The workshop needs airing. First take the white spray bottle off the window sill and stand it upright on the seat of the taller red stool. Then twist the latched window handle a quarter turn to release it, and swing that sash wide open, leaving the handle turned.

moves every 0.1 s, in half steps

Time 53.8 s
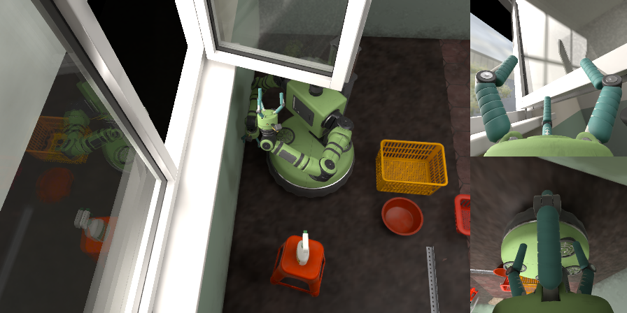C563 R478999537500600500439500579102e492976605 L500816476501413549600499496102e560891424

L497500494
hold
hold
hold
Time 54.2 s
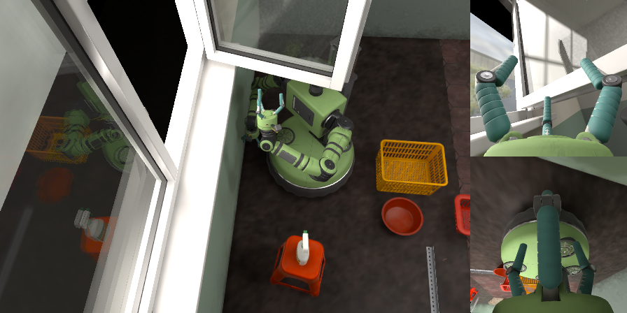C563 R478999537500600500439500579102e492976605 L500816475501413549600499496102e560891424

hold
hold
hold
hold
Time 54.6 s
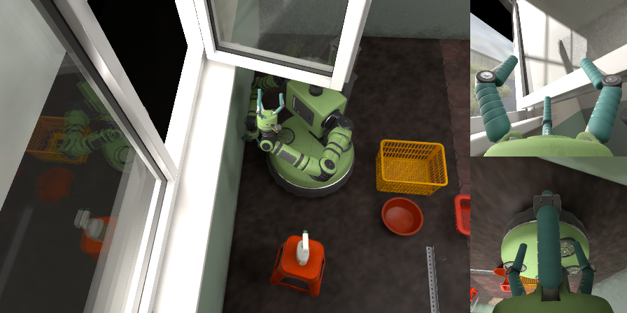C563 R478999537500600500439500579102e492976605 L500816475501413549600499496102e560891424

hold
hold
hold
hold
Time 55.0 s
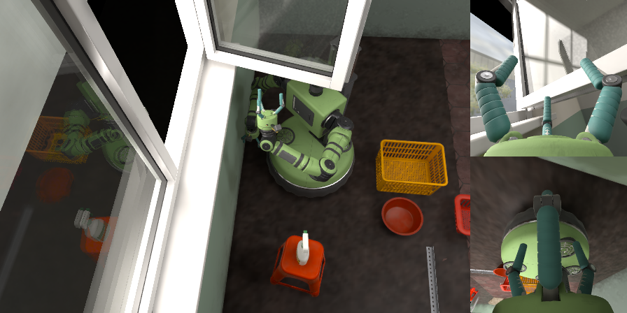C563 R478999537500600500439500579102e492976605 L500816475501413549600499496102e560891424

done
